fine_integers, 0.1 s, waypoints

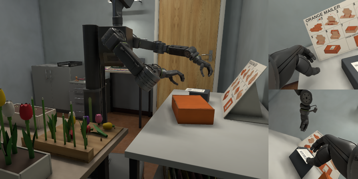R 453 -4 178, 62 16 -77, 74 20 64, 25, tips 13 18 104, 17 55 105, 4 56 105, -10 58 102, -23 59 92. L 644 136 203, 7 -35 -94, -100 5 -9, 26, tips 13 -20 105, 18 -58 105, 4 -58 105, -10 -59 102, -24 -60 92. Base. Camera 341 -1261 413, -14 96 -23, 99 14 0
45259,-447,17790,15965,20772,7486,2499,1278,1835,10407,1737,5549,10511,364,5638,10495,-1037,5751,10220,-2341,5877,9151,64428,13632,20279,19970,-21252,4480,2555,1273,-2001,10466,1752,-5848,10489,353,-5783,10500,-1038,-5865,10206,-2365,-5969,9200,0,0,0

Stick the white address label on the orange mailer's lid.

45609,-361,15145,15385,18776,9009,1897,1278,2535,10307,1737,5249,10411,364,5538,10495,-1040,5734,10222,-2345,5860,9150,64403,13583,20329,19818,-21213,4471,2568,1293,-2021,10383,1749,-5852,10487,350,-5779,10503,-1061,-5906,10222,-2359,-5974,9198,2,6,2
